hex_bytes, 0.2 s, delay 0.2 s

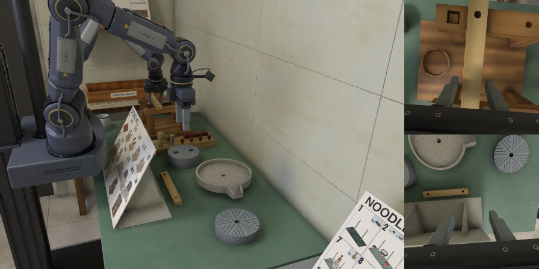R -58 402 993, 0 100 0, 34 0 -94, 59. L -232 551 1642, -9 97 24, 94 0 34, 46. Base. Camera 726, 0 41 91, 100 -1 0

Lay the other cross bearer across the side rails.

9428088058008008007636457CC6FF7FF7998028DF800800800
